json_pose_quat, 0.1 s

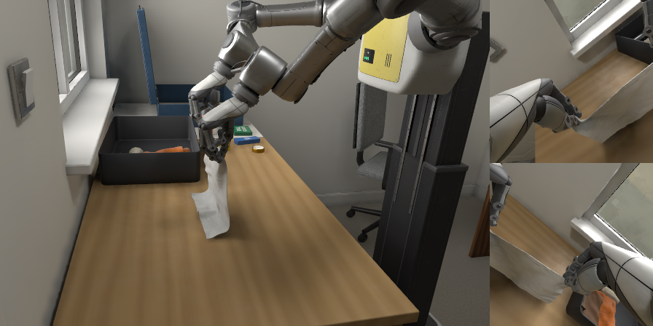R 623 -35 235, -9 0 -100, 99 7 -9, 0, tips 19 51 132, 26 60 136, 7 50 131, -11 46 61. L 627 187 219, -7 0 -100, -100 3 7, 0, tips 18 -45 135, 29 -54 136, 7 -50 133, -11 -47 60. Base. Camera 791 1065 551, -24 -90 -36, -97 23 5
{"right": {"position": [0.623, -0.035, 0.235], "rotation": [0.031, -0.681, -0.731, 0.031], "gripper": 0.000, "thumb": [0.019, 0.051, 0.132], "index": [0.026, 0.060, 0.136], "middle": [0.007, 0.050, 0.131], "ring": [-0.011, 0.046, 0.061]}, "left": {"position": [0.627, 0.187, 0.219], "rotation": [0.023, 0.697, -0.717, -0.025], "gripper": 0.000, "thumb": [0.018, -0.045, 0.135], "index": [0.029, -0.054, 0.136], "middle": [0.007, -0.050, 0.133], "ring": [-0.011, -0.047, 0.060]}, "base": [0.000, 0.000, 0.000]}

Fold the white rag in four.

{"right": {"position": [0.609, -0.036, 0.223], "rotation": [0.037, -0.680, -0.731, 0.037], "thumb": [0.020, 0.072, 0.122], "index": [0.022, 0.044, 0.129], "middle": [0.006, 0.046, 0.128]}, "left": {"position": [0.613, 0.187, 0.208], "rotation": [0.032, 0.696, -0.717, -0.030], "thumb": [0.022, -0.074, 0.121], "index": [0.021, -0.039, 0.129], "middle": [0.005, -0.040, 0.127]}}
